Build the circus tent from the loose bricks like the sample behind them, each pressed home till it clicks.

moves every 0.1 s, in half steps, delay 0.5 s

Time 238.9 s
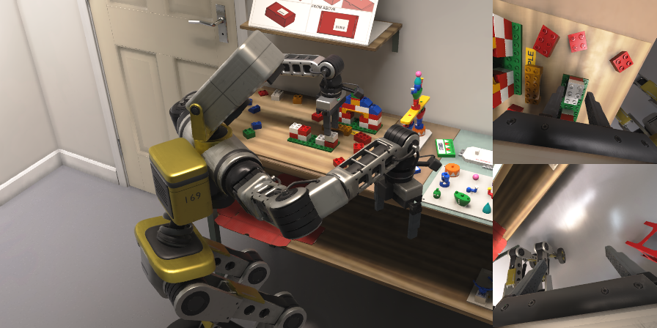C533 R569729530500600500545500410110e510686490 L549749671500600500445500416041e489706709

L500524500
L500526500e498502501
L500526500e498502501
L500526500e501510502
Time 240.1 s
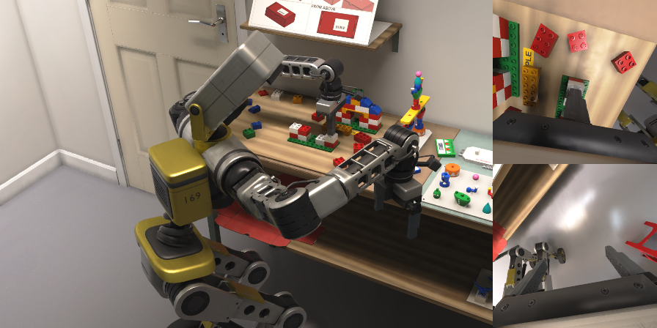C533 R569729530500600500545500410110e510686490 L549751671500600500445500416000e488706709

L525494491500484500540
L545504482500474500540
L559516473500464500510
L565524472500460500500
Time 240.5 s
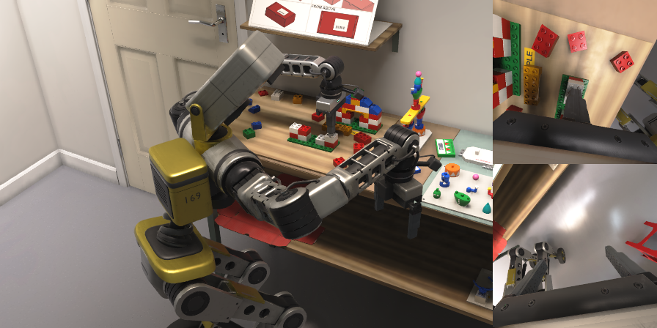C533 R569729530500600500544500410110e510686490 L549750671500600500445500416000e488705709

L563524473500460500500
L550518478500470500500
L533512484502480499500
L515506493
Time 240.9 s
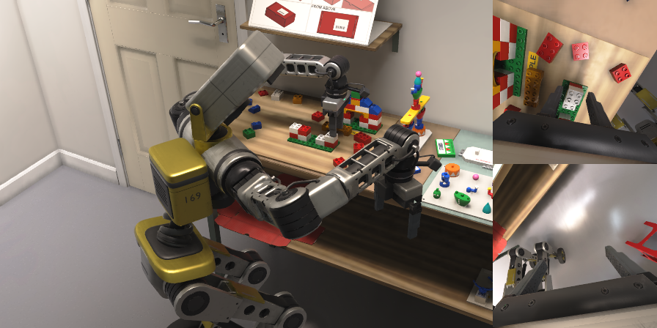C533 R569729530500600500544500410110e510686490 L556750668500600500459500409046e495705702

hold
hold
hold
hold
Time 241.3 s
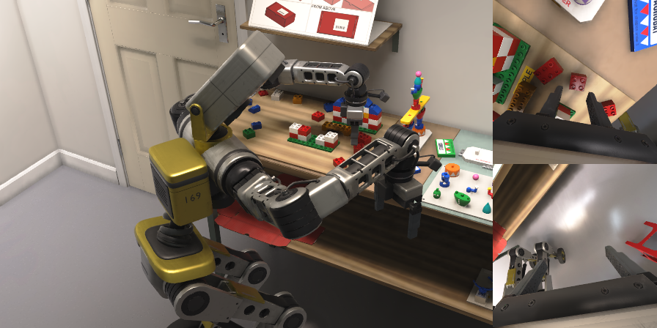C533 R569729530500600500545500410110e510686490 L568755663499600500483500401046e503707692

L500516500
L500532500500498500500
L500534500
L500526500
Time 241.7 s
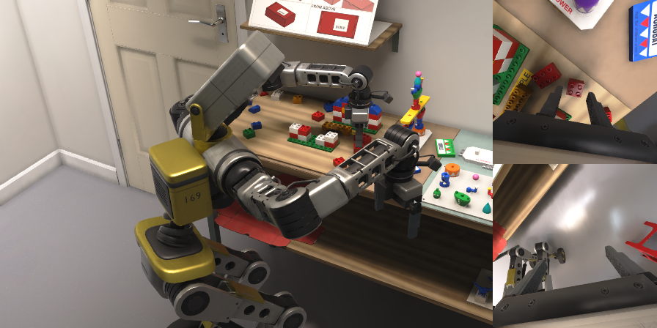C533 R569729530500600500544500410110e510686490 L569755662500600500486500401046e504707691

L500516500
L500508500
hold
hold
